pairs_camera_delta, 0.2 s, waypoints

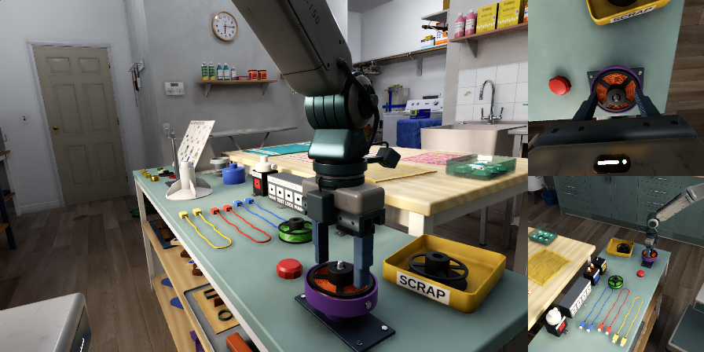R 108 126 428, 6 98 21, 50 15 -85, 68. Base. Camera 300, -6 -98 -21

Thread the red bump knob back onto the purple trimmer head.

position x=-4 y=-20 z=+2 rotation rx=+0.1 ry=+2.0 rz=+0.4
